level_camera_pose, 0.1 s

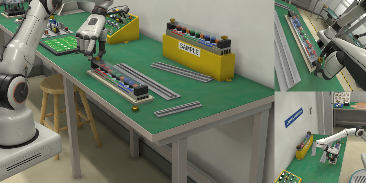R -194 629 1818, -2 100 -3, -39 -4 -92, 17, tips 25 40 155, 24 93 157, 9 62 105, -14 57 94, -30 56 85. Base. Camera 688, -1 39 92, 100 3 0
R452657705498600497461496408017t500500500i500500500m500500500r500500500l500500500 B500500500

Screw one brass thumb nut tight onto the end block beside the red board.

R452658704500600495501495400017t500499501i500500501m500500501
